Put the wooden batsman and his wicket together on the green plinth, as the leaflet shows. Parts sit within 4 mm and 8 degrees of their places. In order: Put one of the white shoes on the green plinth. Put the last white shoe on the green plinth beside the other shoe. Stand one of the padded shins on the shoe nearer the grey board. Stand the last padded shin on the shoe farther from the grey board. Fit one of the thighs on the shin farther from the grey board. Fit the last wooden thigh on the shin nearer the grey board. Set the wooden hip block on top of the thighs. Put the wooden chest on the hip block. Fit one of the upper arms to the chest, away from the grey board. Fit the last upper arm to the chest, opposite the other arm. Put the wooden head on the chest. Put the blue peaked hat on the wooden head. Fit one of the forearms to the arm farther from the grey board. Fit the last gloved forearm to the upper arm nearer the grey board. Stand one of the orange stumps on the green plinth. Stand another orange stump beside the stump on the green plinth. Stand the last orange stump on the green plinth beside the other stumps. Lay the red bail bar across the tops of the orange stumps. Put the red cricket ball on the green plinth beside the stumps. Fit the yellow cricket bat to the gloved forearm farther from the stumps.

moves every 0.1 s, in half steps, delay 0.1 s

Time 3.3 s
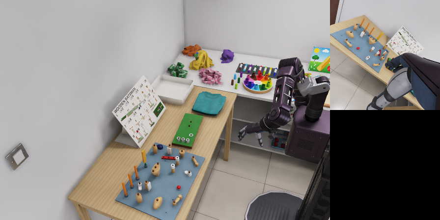C540 R583750481500600500412500547081t513490603i518589604m503590605r489590602l476588586e630685529

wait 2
Ri501500500r500491501l500498501
Rm501500500r500464495l502480506
Ri502500500m502500500r502446473l505455497
Rr502456456l506448473
Rl504466460
hold
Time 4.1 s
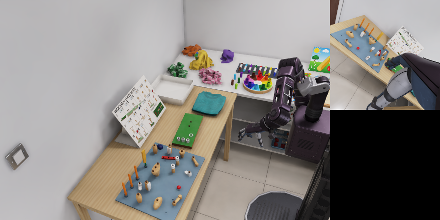C540 R583750481500600500412500547081t513490603i520589604m505590605r491534569l482535574e630685529

Rl500500488
Rr500500498l501500497
R500496500r500500498l501500498
R500488500e500488500
R500474500r500500498e500472500
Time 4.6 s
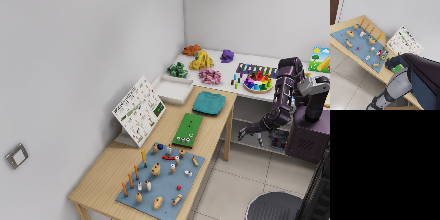C540 R583749481500600500412500547081t513489603i520589604m505590605r491533558l483532551e631685529

R500462500e499460498
R499450498l500501499e500456500
R499444498e503454501
R500448500r500501499e501454502
R500456500e500454500
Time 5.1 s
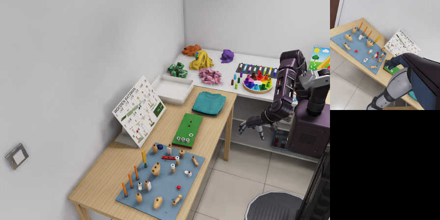C540 R583736481500600500412500547081t513489603i520589604m505590605r491533556l482533550e631673529

R500454500e500454500
R500454500e500454500
R500454500e500454500
R502458499e500456500
R500456500e500456500
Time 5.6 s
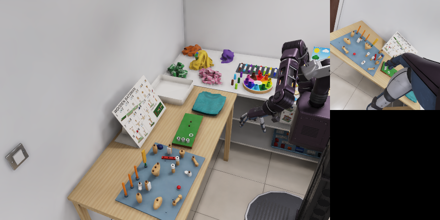C540 R583725481500600500412500547081t513489603i520589604m505590605r492534556l482533550e631661529

R500456500e500456500
R500456500e500456500
R500456500e500456500
R500458500e500456500
R499464498e497458499
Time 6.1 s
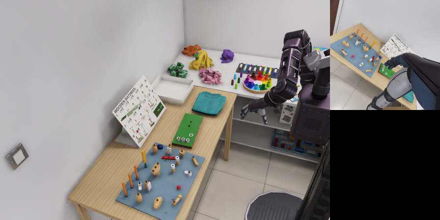C540 R583715481500600500412500547081t513489603i520589604m505590605r492534556l482533550e631652530

R499470498e497458497
R500484500e497474497
hold
R500500500
hold
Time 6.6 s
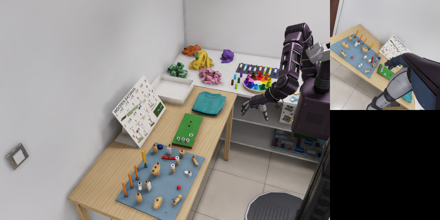C540 R583710481500600500412500547081t513489603i520589604m505590605r492534556l482533550e630645529

hold
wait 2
R501502497497500497500
R506506494492500494500
R509510489486502490500
R514512485481502487500
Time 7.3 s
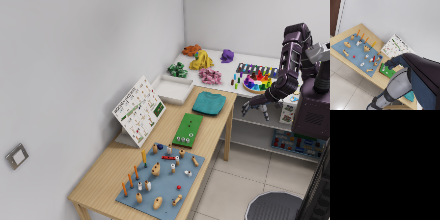C540 R584711479504600495412506547081t513489603i520589604m505590605r492534556l482533550e629646531

R518514479477504482500
R525514475472504478500
R529514472466506473500
R534512470460506469500
R537506467456508464500
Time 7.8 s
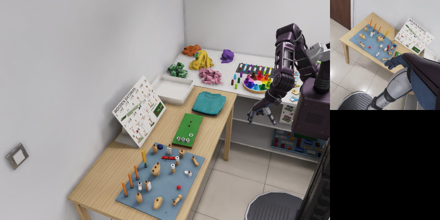C540 R591714472523592469418536545081t513489603i520589604m505590605r492534556l482533550e622650538

R539498464453512459500
R542488461449514454500e451552556
R541478463448516450500
R540466468443518443500
R534454474444520439500
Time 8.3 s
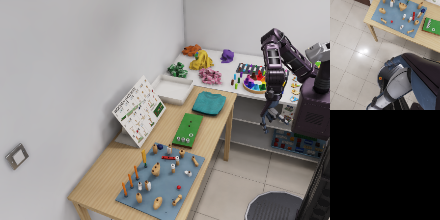C540 R601711463545560434443576531081t513489603i520589604m505590605r492534556l482533550e613659549

R527440480441524431500
R516430491442524426500
R502424506441526423500e464612564
R486420521441526416500
R470420537443526409500
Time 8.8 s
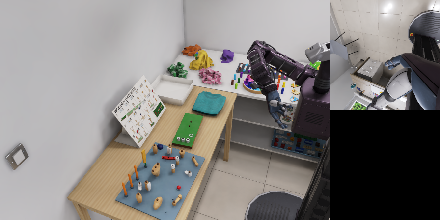C540 R604689461540481410511598485081t513489603i520589604m505590605r492534556l482533550e602687567

R452426554443522405500
R437436569444520401500
R421454585445518398500
R407474600446516394500
R400502613448512393500
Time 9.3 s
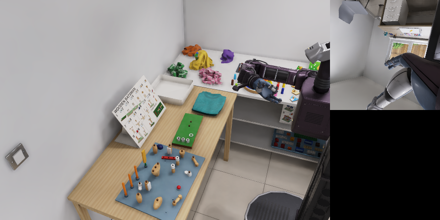C540 R585673480482431430570541442081t513489603i520589604m505590605r492534556l482533550e605720579

R399530622447510389500
R400560626445506390500
R409590625445502390500
R421620623443500390500
R437644616443498392500
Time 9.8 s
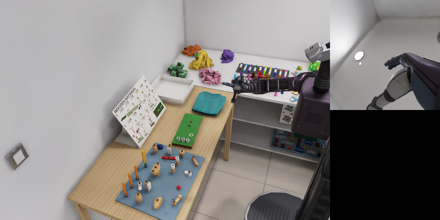C540 R559691513419457460558442443081t513489603i520589604m505590605r492534556l482533550e624753584

R457662605442496395500
R480676593439494398500
R504686581438494401500
R526688565439492404500
R547690552440494406500
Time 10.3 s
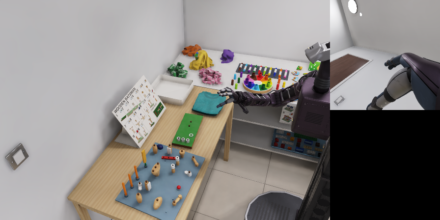C540 R555737536410518461485402489081t513489603i520589604m505590605r492534556l482533550e655773581

R568684545443496409500
R584670544451500415500e632512479
R595656553468504422500e625496484
R609642567491506427500e621480490
R615618586515502436500e609466500
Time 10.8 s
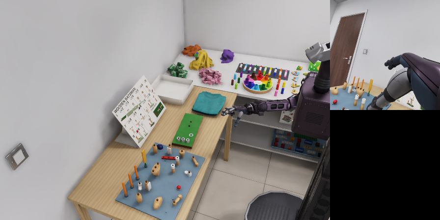C540 R578781550438559448424438520081t513489603i520589604m505590605r492534556l482533550e688775578

R612586596534496449500e590458506
R605556596543488458500e573456512
R599534589546482466500e560452516
R593518579543476471500e550454517
R591506571540474474500e544452517
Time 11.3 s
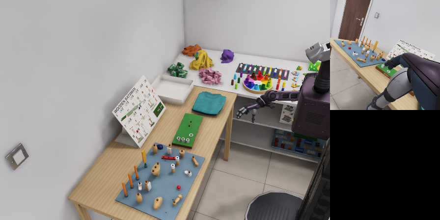C540 R606796573468589468406465495081t513489603i520589604m505590605r492534556l482533550e706763581

R585496560536470475500e537454515
R578486552533470479500e530456515
R569482544528468482500e526458515
R561480537525470486500e522460516
R555478532521470487500e518464515
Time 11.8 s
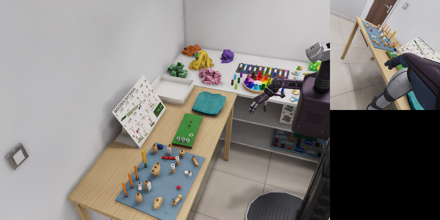C540 R626793587490599487407486465081t513489603i520589604m505590605r492534556l482533550e714752584

R544476525517474488500e513470513
R536478520514476491500
R530480515512478492500
R525484513510482492500
R518486509507486496500
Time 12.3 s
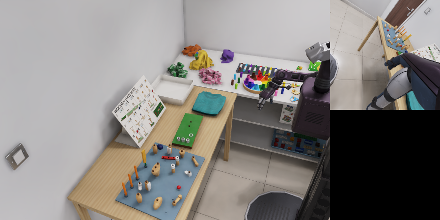C540 R636788592499600498416498446081t513489603i520589604m505590605r492534556l482533550e717746586

R510490505504490499500
hold
R500498500501500497500
hold
hold
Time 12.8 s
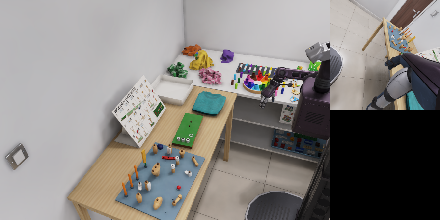C540 R638787593500600500418500443081t513489603i520589604m505590605r492534556l482533550e717745587

hold
hold
hold
R497500497
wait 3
B501501501
B505505506
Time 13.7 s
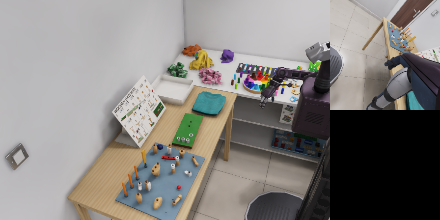C540 R638787593500600500418500443081t513489603i520589604m505590605r492534556l482533550e717745587

B512511514
B520519523
B527526532
B533533540
B539539547
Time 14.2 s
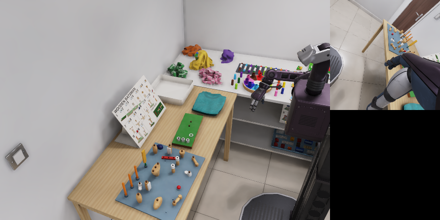C540 R618787587500600500423500437081t513489603i520589604m505590605r492534556l482533550e701745587

B544543553
B546546556
B548549559
B549551561
B550551561
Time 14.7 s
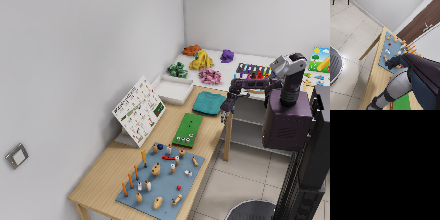C540 R569787564500600500437500423081t513489603i520589604m505590605r492534556l482533550e653745581

B547548558
B546546556
B542542551
B538538546
B531531538
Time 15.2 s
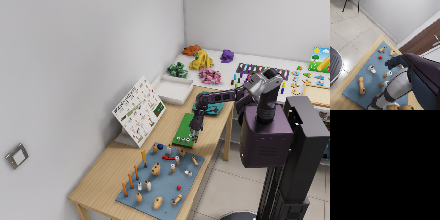C540 R521787528501600500455500411081t513489603i520589604m505590605r492534556l482533550e594745561

B526525531
B518517522
B511510513
hold
hold
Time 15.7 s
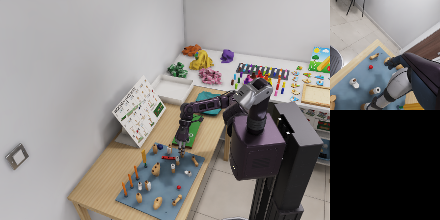C540 R508787514500600500462500408081t513489603i520589604m505590605r492534556l482533550e578745552

hold
hold
hold
hold
hold
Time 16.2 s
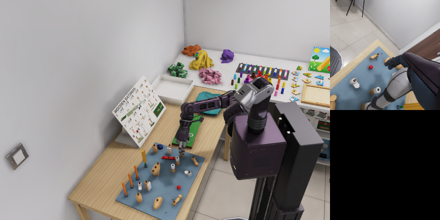C540 R508787515500600500461500408081t513489603i520589604m505590605r492534556l482533550e578745553

hold
R501510491t500509501i500488501m500491500e499490504
R502526480500498500500t500512501i500485501m500488500e495482510
R504548473500492500500t500513501i500487500m500488500e488488508
R503566472500484500500t500512500i500489500m500488500e479506501
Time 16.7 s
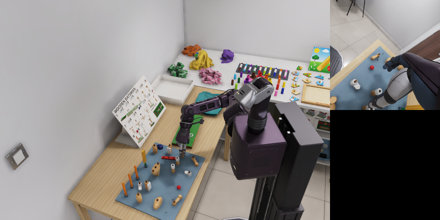C540 R509792512500600500463500407064t513501605i520575605m505579605r492534556l482533550e577742554

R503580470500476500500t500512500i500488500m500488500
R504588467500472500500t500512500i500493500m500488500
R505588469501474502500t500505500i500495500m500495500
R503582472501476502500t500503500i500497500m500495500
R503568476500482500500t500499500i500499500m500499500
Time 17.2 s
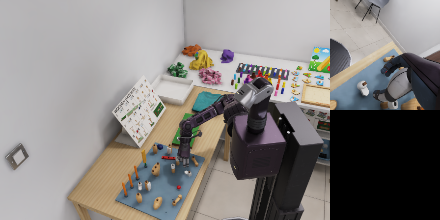C540 R510813505500600500484500401039t513513605i520564605m505565605r492534556l482533550e570751550

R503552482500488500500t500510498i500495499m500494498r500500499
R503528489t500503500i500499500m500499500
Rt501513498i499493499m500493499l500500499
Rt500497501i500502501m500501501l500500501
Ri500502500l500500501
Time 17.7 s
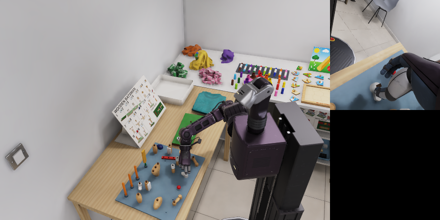C540 R510820503500600500490500401024t513522604i519559605m505559605r492534555l482533549e568756547

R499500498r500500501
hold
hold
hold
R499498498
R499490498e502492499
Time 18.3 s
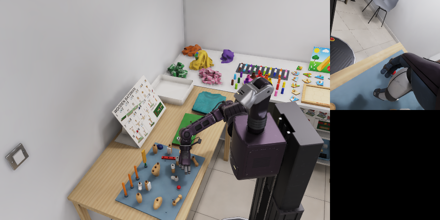C540 R510820503500600500489500401034t513516605i520562605m505562605r492534556l482533550e568756547

R500478500e502480499
R499466498e502466499
R499456498e500456500
R499446498e501450502
R499444498e501448504
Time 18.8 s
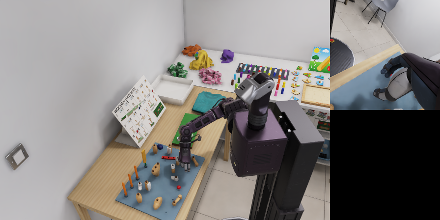C540 R510812503500600500489500401034t513516605i520562605m505562605r492534556l482533550e568747548

R499446498e499450504
R499454498e501454502
R499456498e500456500
R501456497e500456500
R501458497e500456500
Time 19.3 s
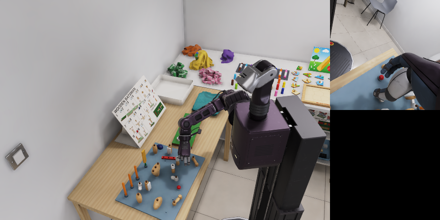C540 R510800503500600500489500401034t513516605i520562605m505562605r492534556l482533550e568735548

R499458498e500456500
R499456498e500456500
R499456498e500458500
R499458498e500460500
R499458498e500460500
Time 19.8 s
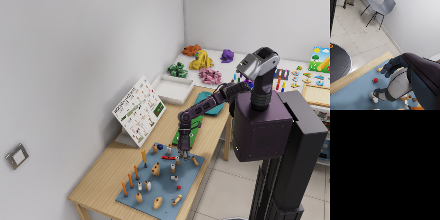C540 R510789503500600500489500401034t513516605i520562605m505562605r492534556l482533550e568725548

R499460498e500458500
R499458498e500456500
R499458498e500456500
R499458498e500458500
R501460497e501460497
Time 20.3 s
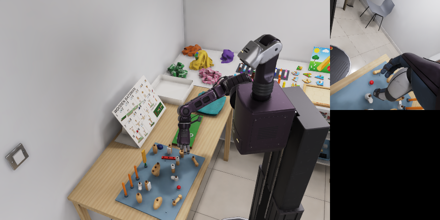C540 R510778503500600500489500401034t513516605i520562605m505562605r492534556l482533550e568714548

R501468497e501464496
R499480498e501474496
hold
hold
hold
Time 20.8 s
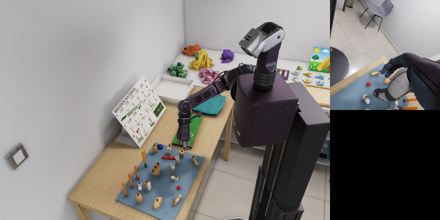C540 R510773503500600500489500401034t513516605i520562605m505562605r492534556l482533550e568709547

hold
hold
R501498496e489482512
Re473458528
Re461444534
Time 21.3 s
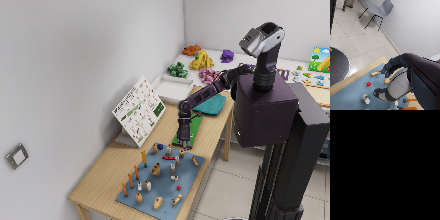C540 R510773502500600500490500401034t513516605i520562605m505562605r492534556l482533550e566705550

Re458444531
Re459448524
Re462454519
Re465460514
Re470466510
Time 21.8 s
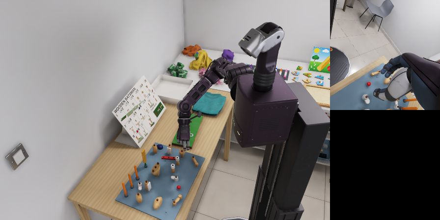C540 R510773503500600500489500401034t513516605i520562605m505562605r492534556l482533550e556693555

Re473470507
Re474474504
Re476476504
Re480480502
R499500498e482482502
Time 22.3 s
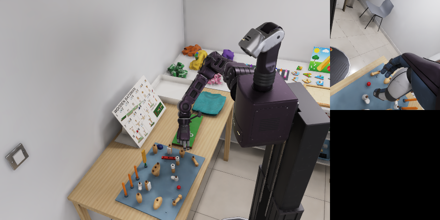C540 R510773503500600500489500401034t513516605i520562605m505562605r492534556l482533550e550686557

R496510499e482496497
R489526499
R489534497499508503500
R489532499500518506500
R493530498503528508500
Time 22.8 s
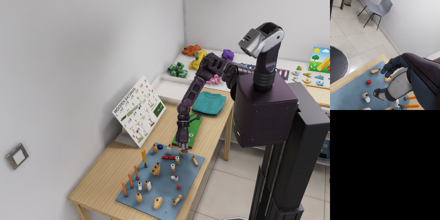C540 R508779503498600500484500401034t513516605i520562605m505562605r492534556l482533550e547689555

R495528497503536509500
R495524497503536509500
R495522497505532509500
R496520495504528507500
R497520492503530508500
